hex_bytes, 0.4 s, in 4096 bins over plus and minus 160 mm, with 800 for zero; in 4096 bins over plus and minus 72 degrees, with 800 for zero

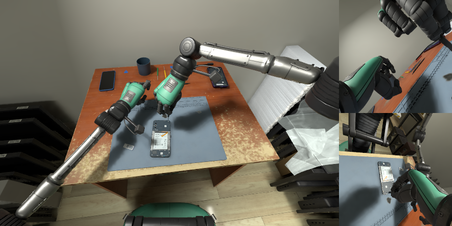R 0 413 322, -3 99 10, -67 5 -74, 0, tips 13 38 125, 21 48 122, 4 54 123, -9 33 67, -19 34 62. L -97 435 443, 26 63 73, -38 76 -52, 10, tips 17 -29 107, 18 -65 108, 6 -43 74, -10 -40 66, -21 -40 60. Base. Head 0 44. Camera 1259, 0 80 60, 100 0 0

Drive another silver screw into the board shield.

7FD7FE7F480280281CFEC800800800800800800800800800800800800800800800800800800800800800E47800800800800800800800800800800800800800800800800800800800800
